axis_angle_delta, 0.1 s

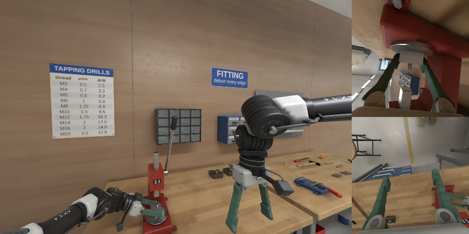R 482 -338 1148, 0 0 -100, 0 100 0, 124. L 826 -100 959, 24 -80 -54, 96 28 0, 59. Camera 219 -26 1471, 96 -29 -4, -29 -96 0

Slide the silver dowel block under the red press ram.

right position: 0.0 0.0 0.0
left position: -0.1 0.3 -0.2; rotation: -0.28 0.22 -0.93 0.2; gripper: 4.9
